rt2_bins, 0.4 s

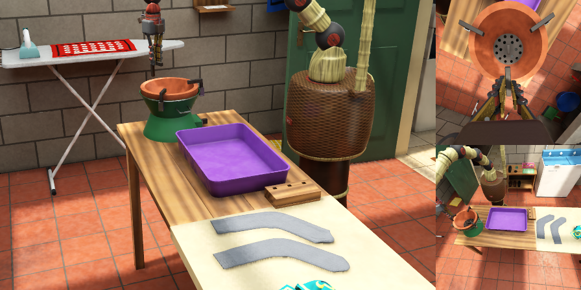R 779 -162 305, 0 0 -100, 84 54 0, 11. Base. Camera 1139 2062 926, -25 -87 -42, -96 28 1

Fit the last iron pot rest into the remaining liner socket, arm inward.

0 135 112 125 127 128 131 254 128 128 128
